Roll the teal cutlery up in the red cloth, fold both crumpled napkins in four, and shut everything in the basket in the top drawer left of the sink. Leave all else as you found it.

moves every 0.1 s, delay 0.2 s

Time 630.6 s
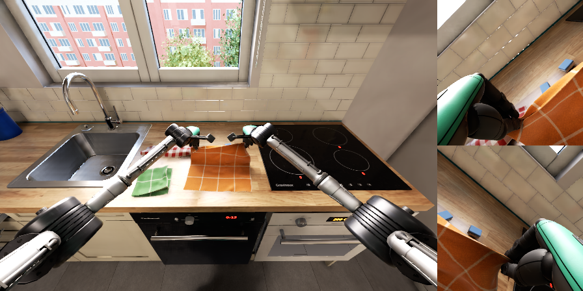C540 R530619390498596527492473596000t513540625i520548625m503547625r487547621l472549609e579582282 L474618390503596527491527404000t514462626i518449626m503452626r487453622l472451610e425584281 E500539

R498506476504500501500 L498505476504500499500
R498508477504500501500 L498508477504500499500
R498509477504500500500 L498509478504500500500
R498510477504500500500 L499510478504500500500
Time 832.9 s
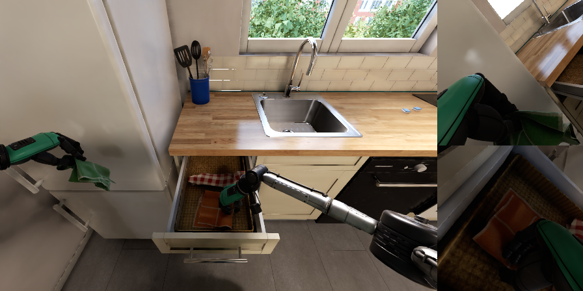C542 R513658327518598499402518503011t515534624i521560626m504559625r487561622l472563609e586585274 L397588332521590538456544422000t515464626i521450626m503450626r488453622l472451610e377561212 E500539

hold
hold
Rm500502501
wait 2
R500498500t500494501i500506500m500507501r500506500l500505500
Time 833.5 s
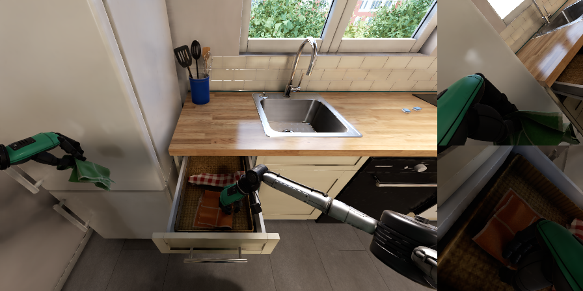C542 R513658327518598499402518503012t515534624i521561626m504561626r487561622l472563609e587585274 L397588332521590538456544422000t515464626i521450626m503450626r488453622l472451610e377561212 E500539

R500494500t500488500i500511500m500514500r500510500l500510500
R500489500t500486500i500513500m501516499r500513500l500512500
R500484499m500508499l500510500
R501480499500501501500m500502500
R502477499501502502500l500502500
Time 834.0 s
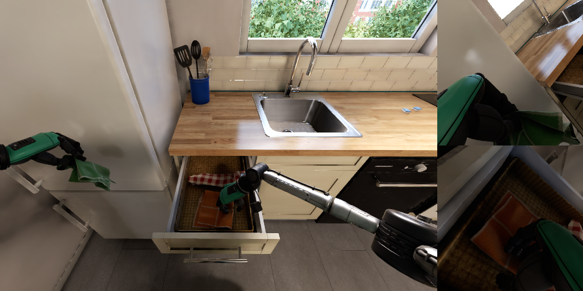C542 R513655327518598499402518503037t515521624i521572626m504576625r487573622l472574609e587584274 L397588332521590538456544422000t515464626i521450626m503450626r488453622l472451610e377561212 E500539

R503473500501504503500m500499500
R506469500501506505500
R508464500501508507500
R510462499501510508500
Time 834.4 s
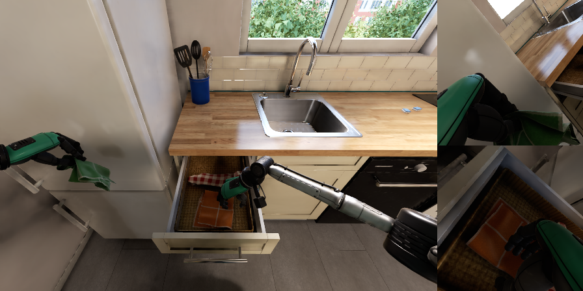C542 R514645327514599500401514507041t515518624i521575626m504576625r487575622l472578609e591582273 L397588332521590538456544422000t515464626i521450626m503450626r488453622l472451610e377561212 E500539

R512462499501512508500
R516466500501512508500
R522470502501512508500
R528475503502512507500
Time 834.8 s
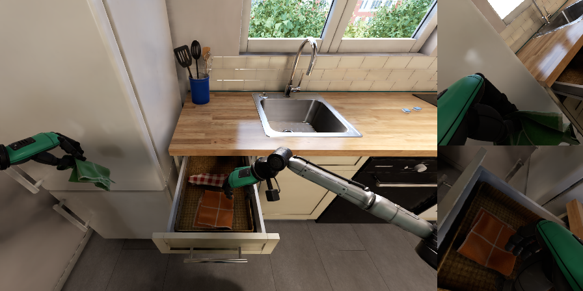C542 R518630327504600501402503522041t515518624i521575626m504575625r487575622l472578609e601578269 L397588332522590538456544422000t515464626i521450626m503450626r488453622l472451610e377561212 E500539

R533479505502513506500
R536482505502513506500
R537483505503513506500
R537483505503513505500
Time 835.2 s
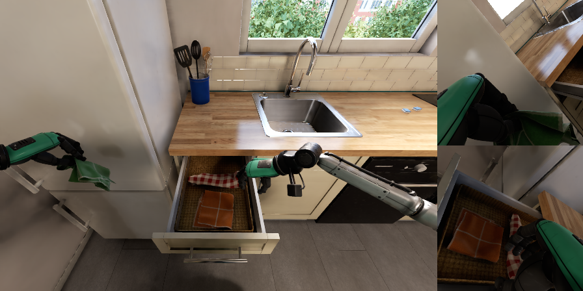C542 R529620329494600504408493538041t515518624i521575626m504575625r487575622l472578609e611572260 L397588332522590538456544422000t515464626i521450626m503450626r488453622l472451610e377561212 E500539

R537483505503513505500e521472476
R536483505503513505500
R536483505503513505500
R537484505503513505500
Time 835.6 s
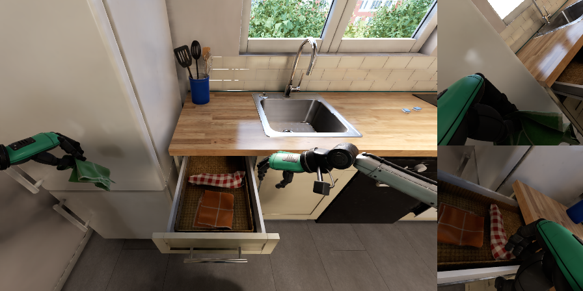C542 R544613331488599510418484554041t515518624i521575626m504575625r487575622l472578609e621563250 L397588332522590538456544422000t515464626i521450626m503450626r488453622l472451610e377561212 E500539

R539485505503513505500
R540487504503512505500
R542489504503511504500
R544491505503511503500
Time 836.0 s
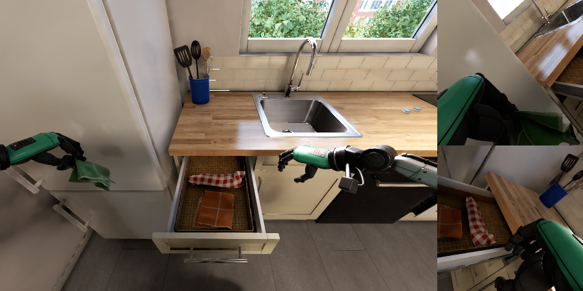C542 R560606334483597517430476568041t515518624i521575626m504575625r487575622l472578609e627550241 L397588332522590538456544422000t515464626i521450626m503450626r488453622l472451610e377561212 E500539

R545492505503511502500
R545493505503511502500
R545492504503510502500
R545492504503510503500
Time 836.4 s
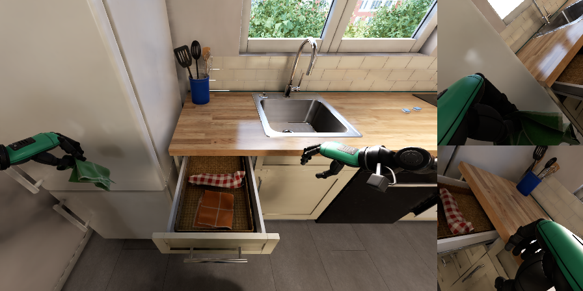C542 R577602336483595524443470576041t515518624i521575626m504575625r487575622l472578609e629538234 L397588332521590538456544422000t515464626i521450626m503450626r488453622l472451610e377561212 E500539

R542493504503510503500
R537494504503509502500
R528495503503507501500
R519497502502505501500
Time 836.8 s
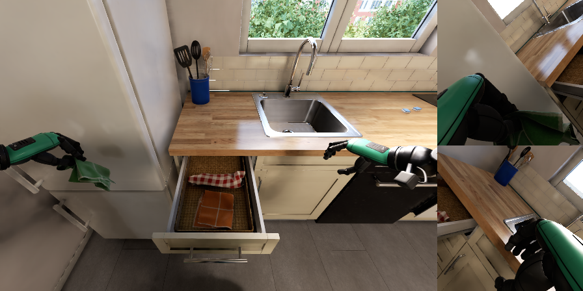C542 R595599338483594531455465582041t515518624i521575626m504575625r487575622l472578609e629531229 L397588332521590538456544422000t515464626i521450626m503450626r488453622l472451610e377561212 E500539

R509499500
hold
R500500500
hold
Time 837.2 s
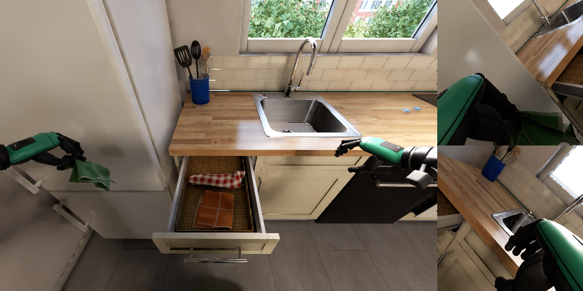C542 R602598339484593534460462584041t515518624i521575626m504575625r487575622l472578609e629530227 L397588332521590538456544422000t515464626i521450626m503450626r488453622l472451610e377561212 E500539

L501500500
L505501500500502500500
L511502500500504500500
L521504500500508500500
